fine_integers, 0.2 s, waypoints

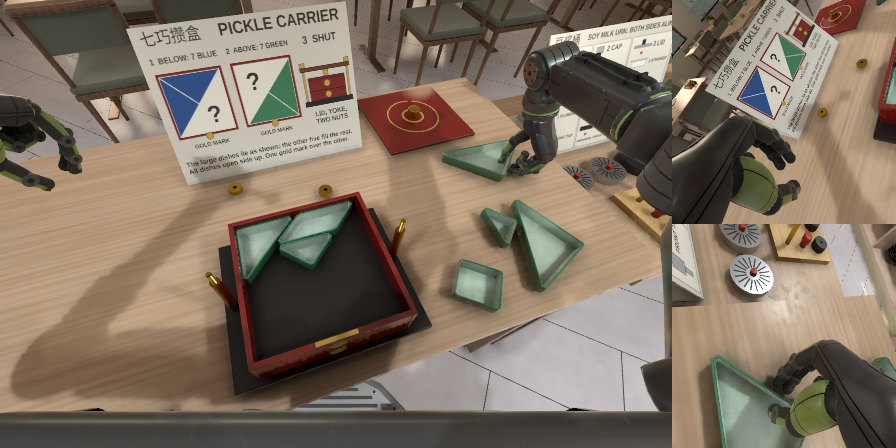R 599 -401 23, 17 30 -94, -46 -82 -34, 18, tips 15 30 125, 24 63 126, 7 63 125, -10 40 66, -21 39 60. L 371 368 224, 0 0 -100, -93 37 0, 19, tips 15 -30 124, 24 -64 125, 7 -64 126, -10 -40 66, -22 -39 60. Base. Head 0 55. Camera 94 1 501, 57 0 -82, 0 -100 0
59921,-40132,2301,-27100,7127,-1267,1797,1483,3049,12472,2367,6349,12557,660,6344,12530,-995,4009,6602,-2127,3884,5951,37068,36791,22363,17573,-25990,36,1861,1517,-3005,12433,2413,-6361,12535,664,-6370,12560,-992,-3997,6581,-2157,-3884,5951,0,0,0,-4,9606

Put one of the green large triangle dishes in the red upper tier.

59916,-40187,2308,-27102,7131,-1270,1511,1482,3354,12471,2366,6052,12557,660,6087,12528,-1002,4005,6577,-2101,3888,5957,37072,36801,22368,17575,-25988,40,1853,1484,-2986,12429,2410,-6388,12534,661,-6421,12565,-999,-4007,6574,-2099,-3890,5920,-5,3,1,-5,9601
